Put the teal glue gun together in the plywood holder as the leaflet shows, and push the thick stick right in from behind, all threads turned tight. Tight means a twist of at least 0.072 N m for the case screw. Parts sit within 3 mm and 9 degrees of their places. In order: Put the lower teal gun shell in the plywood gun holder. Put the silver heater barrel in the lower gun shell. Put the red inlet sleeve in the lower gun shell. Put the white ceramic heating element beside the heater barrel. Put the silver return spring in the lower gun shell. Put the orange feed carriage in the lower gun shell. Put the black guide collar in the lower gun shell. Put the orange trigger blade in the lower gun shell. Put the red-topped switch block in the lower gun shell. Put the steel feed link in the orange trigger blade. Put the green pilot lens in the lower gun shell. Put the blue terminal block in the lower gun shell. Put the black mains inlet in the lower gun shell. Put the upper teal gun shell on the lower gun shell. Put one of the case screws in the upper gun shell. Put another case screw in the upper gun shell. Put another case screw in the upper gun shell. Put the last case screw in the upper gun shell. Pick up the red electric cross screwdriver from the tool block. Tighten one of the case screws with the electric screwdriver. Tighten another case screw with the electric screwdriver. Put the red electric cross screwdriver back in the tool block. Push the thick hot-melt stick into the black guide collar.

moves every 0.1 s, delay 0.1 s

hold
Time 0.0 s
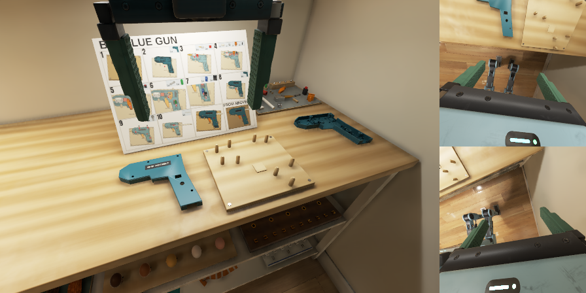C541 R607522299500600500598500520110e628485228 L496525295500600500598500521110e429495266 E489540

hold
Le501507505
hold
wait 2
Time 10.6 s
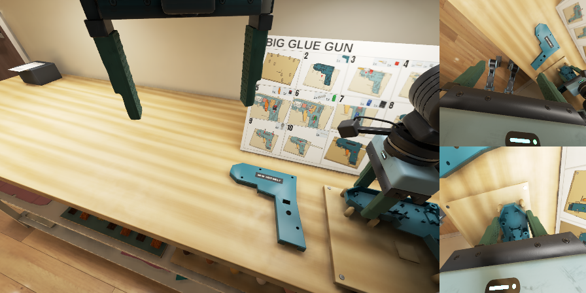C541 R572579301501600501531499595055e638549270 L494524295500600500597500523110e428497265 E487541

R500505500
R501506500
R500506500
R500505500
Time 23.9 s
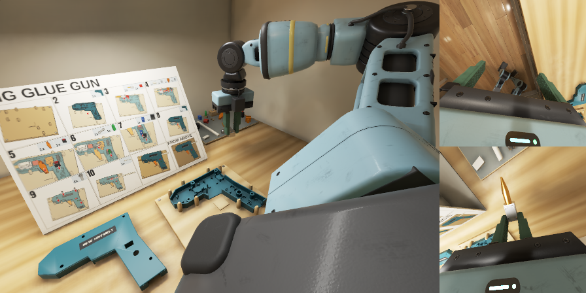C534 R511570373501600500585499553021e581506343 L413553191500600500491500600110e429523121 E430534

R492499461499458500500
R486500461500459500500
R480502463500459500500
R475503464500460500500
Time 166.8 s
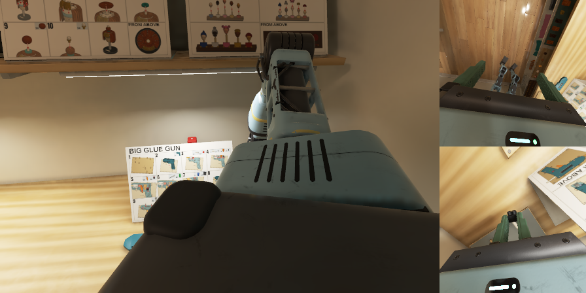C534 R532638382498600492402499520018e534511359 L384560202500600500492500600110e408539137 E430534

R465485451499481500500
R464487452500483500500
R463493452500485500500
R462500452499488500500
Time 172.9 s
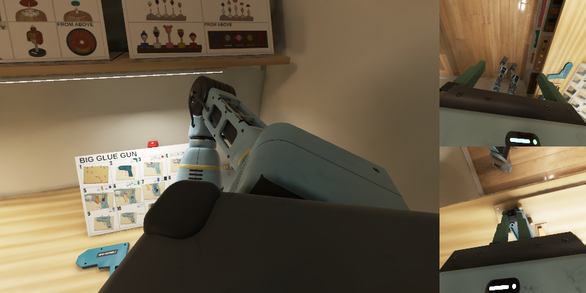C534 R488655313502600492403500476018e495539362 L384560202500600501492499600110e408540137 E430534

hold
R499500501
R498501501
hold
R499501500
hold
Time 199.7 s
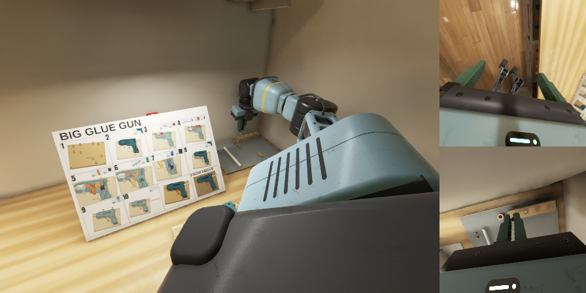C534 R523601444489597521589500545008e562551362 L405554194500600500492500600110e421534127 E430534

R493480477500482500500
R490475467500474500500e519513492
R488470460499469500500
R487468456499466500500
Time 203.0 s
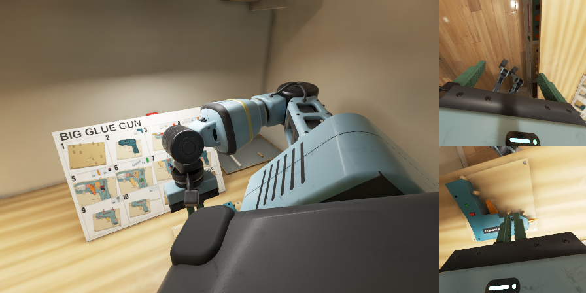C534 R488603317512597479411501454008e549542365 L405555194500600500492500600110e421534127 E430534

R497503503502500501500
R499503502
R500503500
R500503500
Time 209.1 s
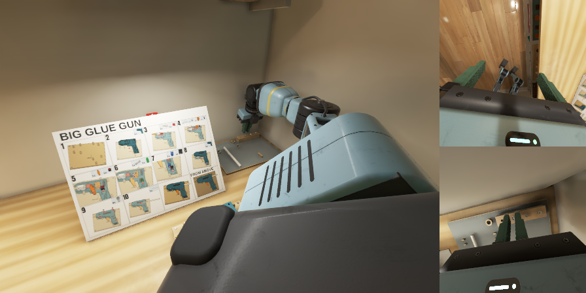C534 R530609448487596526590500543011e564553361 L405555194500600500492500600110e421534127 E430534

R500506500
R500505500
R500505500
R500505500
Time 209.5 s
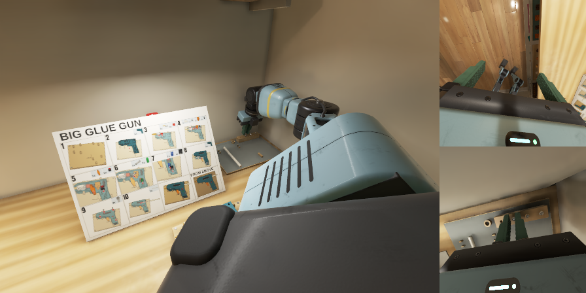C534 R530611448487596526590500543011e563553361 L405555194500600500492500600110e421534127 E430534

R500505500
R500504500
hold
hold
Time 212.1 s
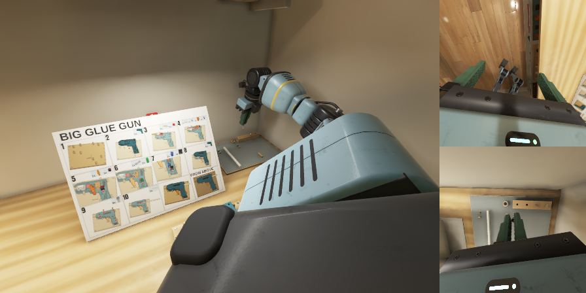C534 R522587433478596519567500574008e571557358 L405555194500600500492500600110e421534127 E430534

R477464453499466499500
R477469449499466499500
R475474446499467500500
R475479443499467500500
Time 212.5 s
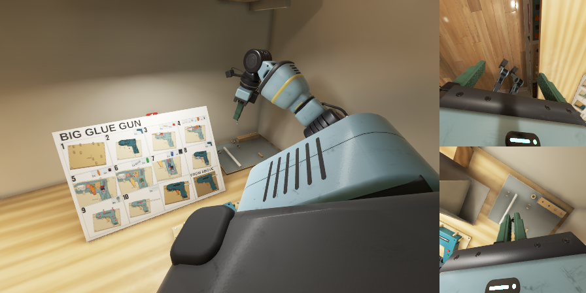C534 R513573411472596507523499597008e573559357 L405555194500600500492500600110e421534127 E430534

R475485441499467500500e502500499
R474492439499469500500e502500499
R475497438498470500500
R475499437498470500500
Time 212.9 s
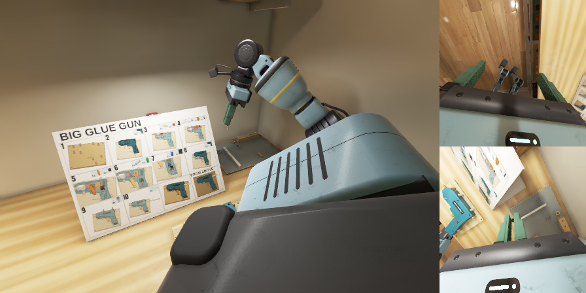C534 R503568384473596495477499597008e574560356 L405555194500600500492500600110e421534127 E430534

R475501437499470500500
R476505437499470500500
R478511437498471500500e495491504
R482523440498472500500
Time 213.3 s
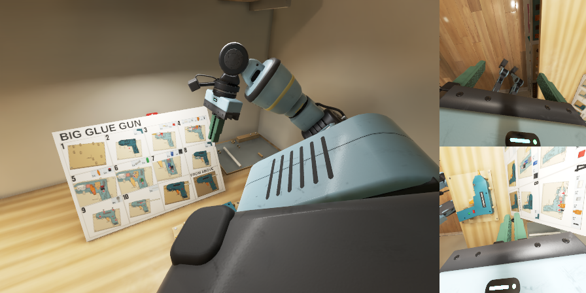C534 R493571357478596484437499578008e571557358 L405555194500600500492500600110e421534127 E430534

R488535446499473500500
R493544453499476500500
R497549460498480500500
R499546468498484501500
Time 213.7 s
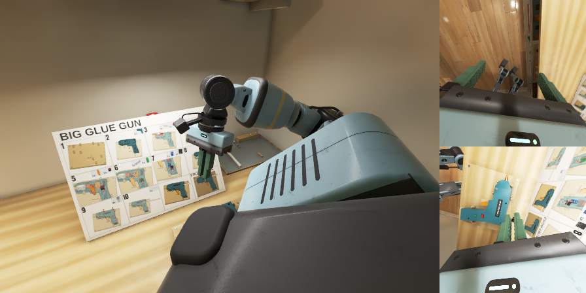C534 R490589337486596477414500551008e571558358 L405555194500600500492500600110e421534127 E430534

R499538475499488501500
R500528484499492500500
R500518492
R500509497500499500500
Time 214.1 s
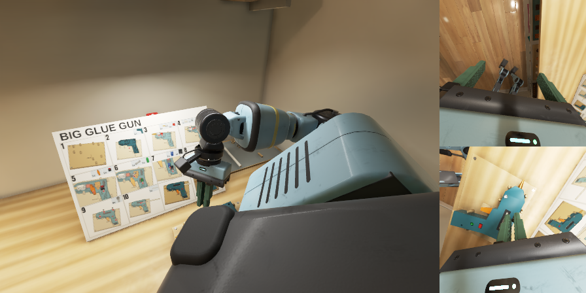C534 R490601330489596474408500540008e571558358 L405555194500600500492500600110e421534127 E430534

R500503499
hold
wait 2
R501502502
R501503503501500501500
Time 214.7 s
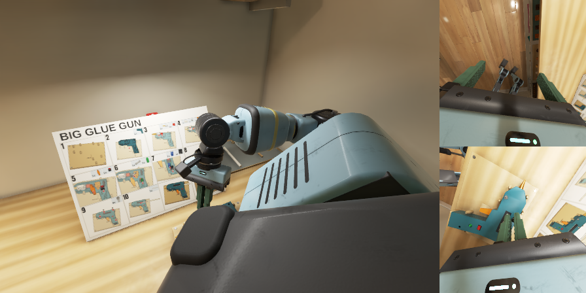C534 R490602329489596474408500539008e572558357 L405555194500600500492500600110e421534127 E430534

R501504502
R500504501
R500503500
R500503500
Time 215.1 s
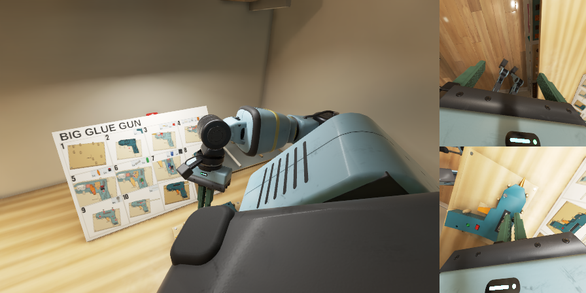C534 R490604330488596475408499539008e572559357 L405555194500600500492500600110e421534127 E430534

R500504500
R500505500
R500506500
R500506500
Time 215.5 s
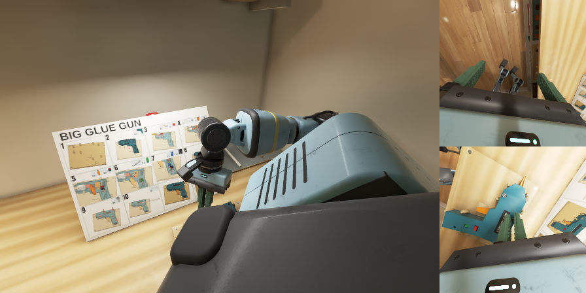C534 R490606330488596475408499539008e573559357 L405555194500600500492500600110e421534127 E430534

R500505500
R500505500
R500504500
hold
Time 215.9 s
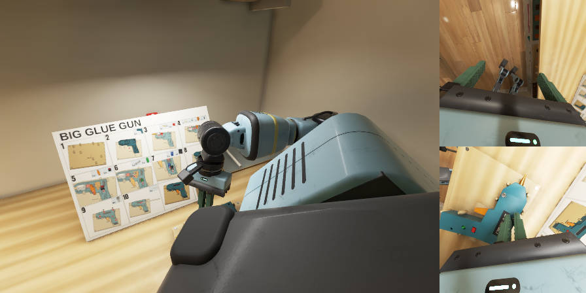C534 R490608330488596475408499539008e573559357 L405555194500600500492500600110e421534127 E430534

R500500500
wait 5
R500500500500500500503
hold
hold
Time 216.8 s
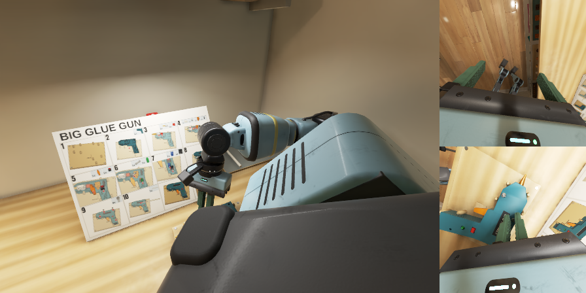C534 R490608330488596475408499539011e573559357 L405555194500600500492500600110e421534127 E430534

R500494501
R501487502500500500512
R503481511500502500500
R506477522500506499500
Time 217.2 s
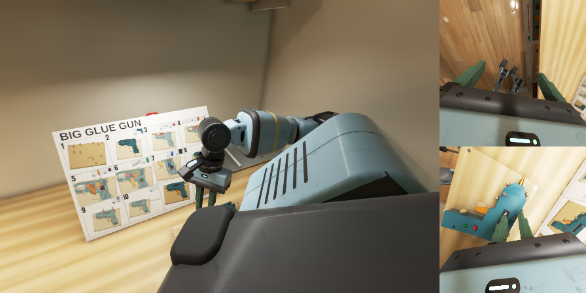C534 R491603332488596475409499540023e573560356 L405555194500600500492500600110e421534127 E430534

R510470534500509500500
R513464543499512500500
R514460548499513500500
R515459550500513499500
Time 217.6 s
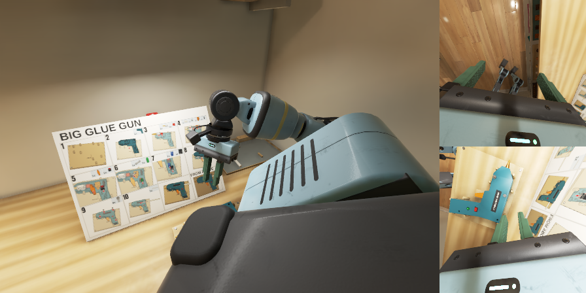C534 R495588350483596477417499555023e576563354 L405555194500600500492500600110e421534127 E430534

R515462551500515499500
R516465553500518500500
R517472556500523500500e496490504
R517480558500527500500
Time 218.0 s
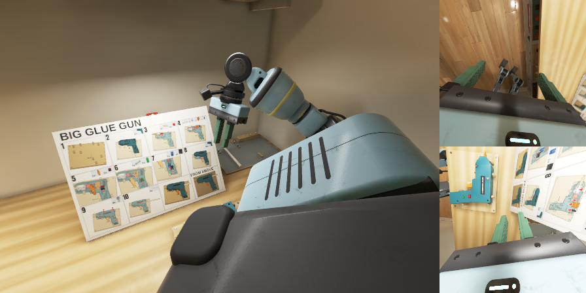C534 R502572373477596481435500576023e574561356 L405555194500600500492500600110e421534127 E430534

R518491558500531500500
R518501558500534500500
R518511555501536500500
R517519552501537500500
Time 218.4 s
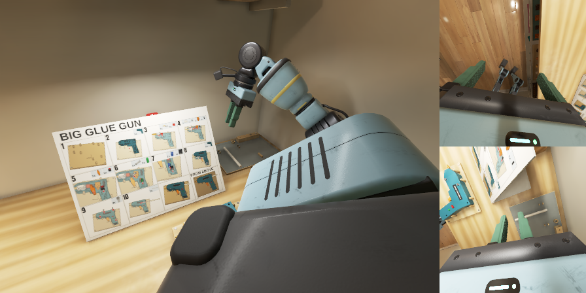C534 R510572398470595493479500598023e574560356 L405555194500600500492500600110e421534127 E430534

R517523550501538500500e505501497
R518525549501538500500
R519525549501538501500
R519525549502539501500
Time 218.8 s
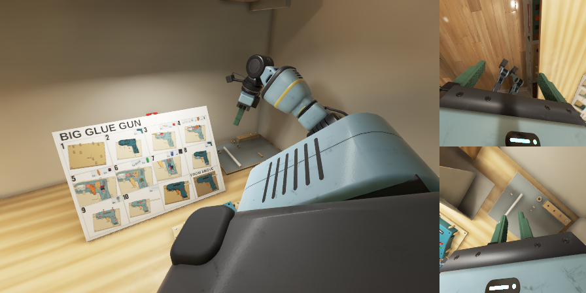C534 R518582419470595510536501593023e575561355 L405555194500600500492500600110e421534127 E430534

R519526548502539500500
R520526548502538500500
R524527544502536500500
R527529539502534500500
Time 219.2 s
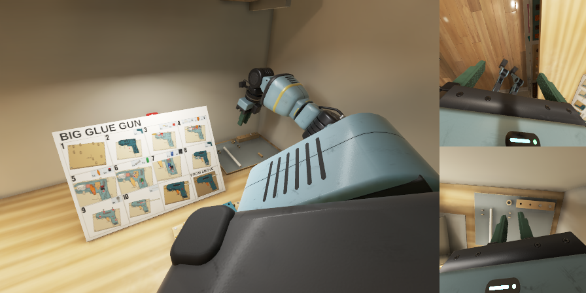C534 R527594440480595526580501559023e571559358 L405555194500600500492500600110e421534127 E430534

R526526532502530500500
R523522525502524500500
R516518517502516500500
R509515509502509500500
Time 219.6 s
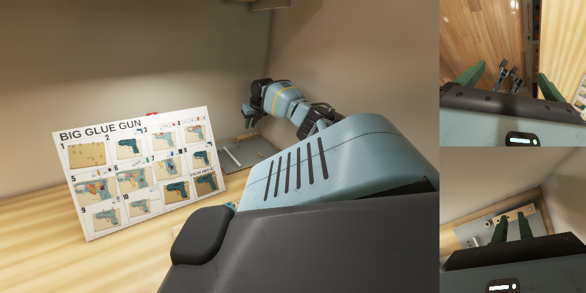C534 R536604451490594532596501527023e567556360 L405555194500600500492500600110e421534127 E430534

R504509504
hold
hold
hold
hold
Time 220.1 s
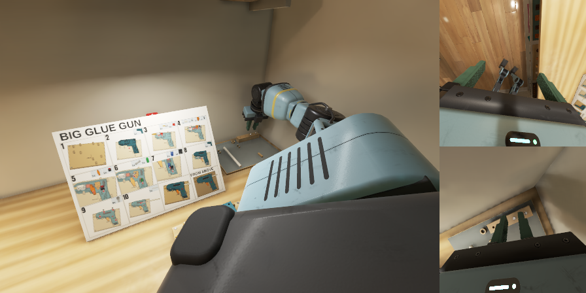C534 R537606452491594534597501524023e567556360 L405555194500600500492500600110e421534127 E430534

R500502500500501500488
R500504500
R500505500e500497501
R500505500500500499500
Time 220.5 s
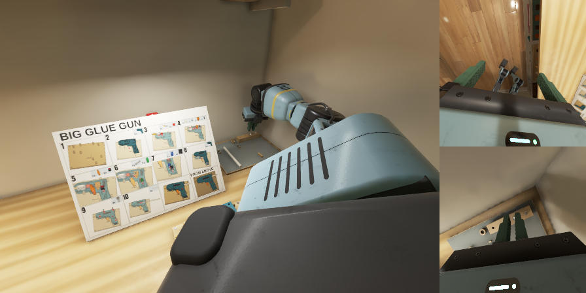C534 R537608452491594534597501523011e567556360 L405555194500600500492500600110e421534127 E430534

R500505500
R500505500
R500506500
R500506500
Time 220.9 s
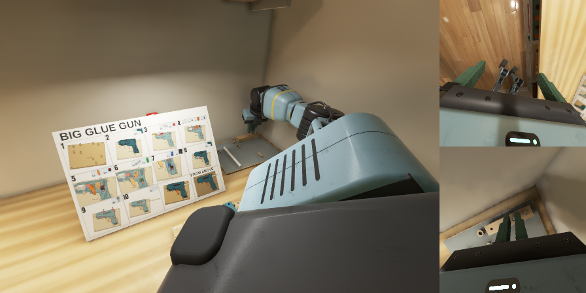C534 R537610452492594534597500523011e567556360 L405555194500600500492500600110e421534127 E430534

R500505500
R500505500
R500504500
hold
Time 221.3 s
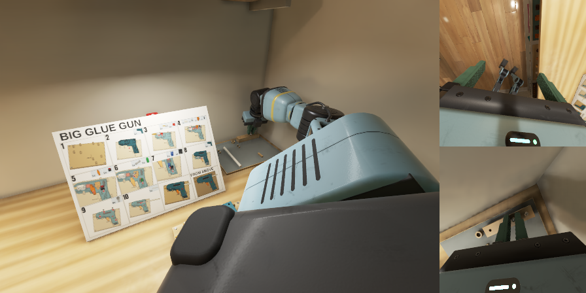C534 R537612452492594534597500523011e566556360 L405555194500600500492500600110e421534127 E430534

hold
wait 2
R500500500501500501496
hold
hold
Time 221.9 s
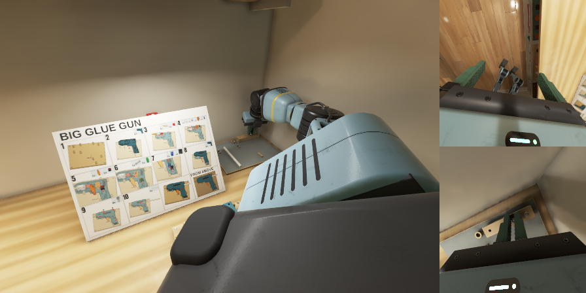C534 R537612452491593535597501523008e567556360 L405555194500600500492500600110e421534127 E430534

hold
R500500500500500500497
hold
hold
R500500500500500500506
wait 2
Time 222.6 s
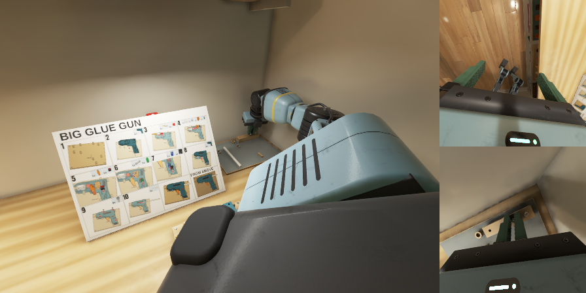C534 R537612452491593535597501523013e567557360 L405555194500600500492500600110e421534127 E430534

hold
R500501500
R500501501
hold
hold
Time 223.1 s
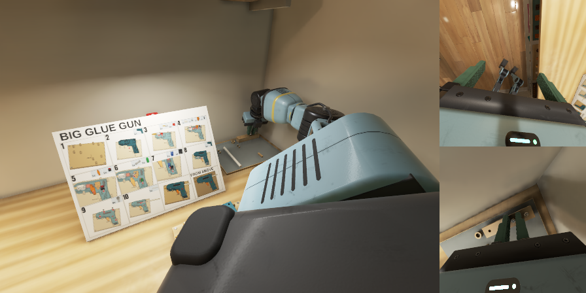C534 R537612452491593535597501523013e567556360 L405555194500600500492500600110e421534127 E430534

hold
R499500500500500500494
hold
hold
R500500500500500500497
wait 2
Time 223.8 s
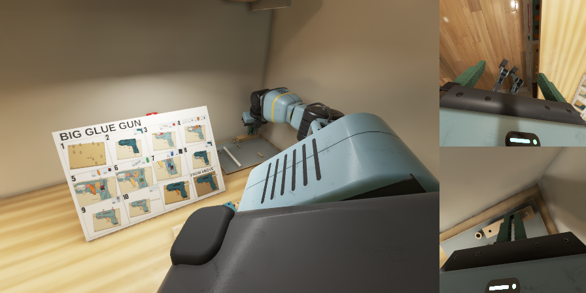C534 R537612452491593535597501523008e567556360 L405555194500600500492500600110e421534127 E430534

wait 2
R500495500
R500488500
R500482500
R500479500
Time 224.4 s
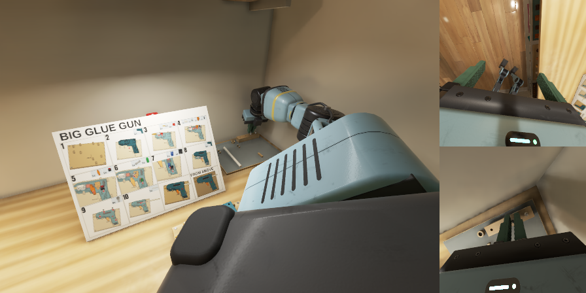C534 R537609452491593535597501523008e567556360 L405555194500600500492500600110e421534127 E430534

R499480499500499500500
R498480497499496500500
R495474492499489500500
R490467485500481500500
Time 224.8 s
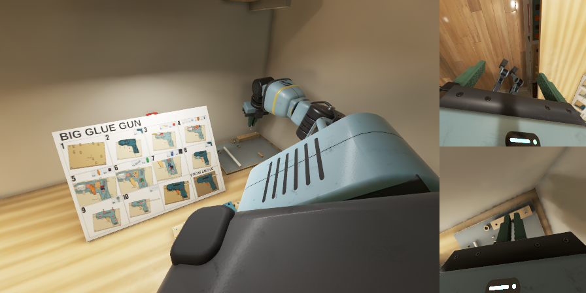C534 R536597450488594533595501531008e568556359 L405555194500600500492500600110e421534127 E430534

R486466476500473500500
R482468468500466499500
R480477462499461499500e510506494
R479486459499460500500e510505495
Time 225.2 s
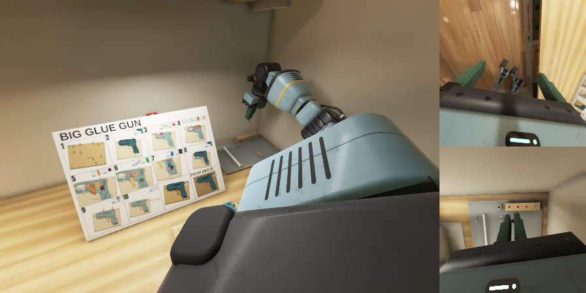C534 R529584437474594524569500572008e572559357 L405555194500600500492500600110e421534127 E430534

R478490458499460500500
R479491457499459500500
R479490456499459500500
R480490456499460500500
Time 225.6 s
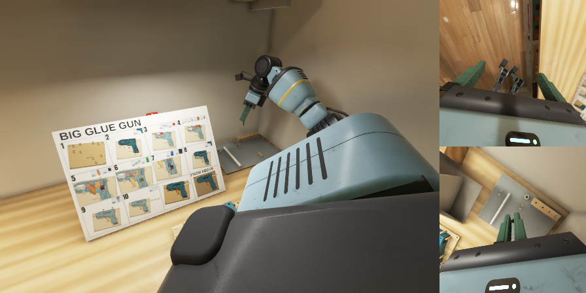C534 R520579418466594505515500599008e575561355 L405554194500600500492500600110e421534127 E430534

R480491456499459500500
R481492456499459500500
R483494455499460500500e499493502
R484497453498460500500e502492500
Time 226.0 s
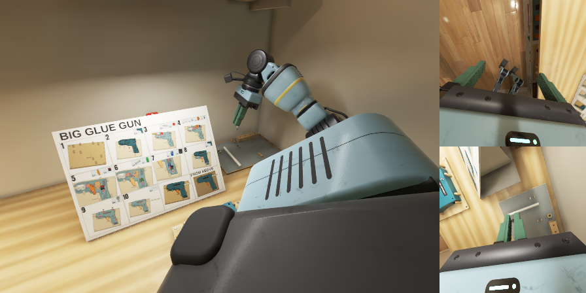C534 R513575399469594485455500589008e575561355 L405554194500600500492500600110e421534127 E430534

R487503451499460500500e503492500
R489509449499461500500e506493498
R492515447499463500500
R494520447499464500500
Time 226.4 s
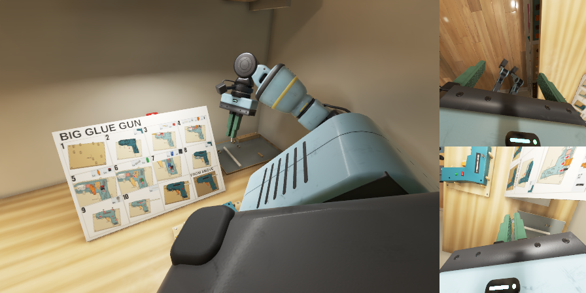C534 R508579377484594471413500550008e577559355 L405555194500600500492500600110e421534127 E430534

R496524447499465500500
R498528447498467500500
R499529448498470500500e504501497
R500528451499472500500
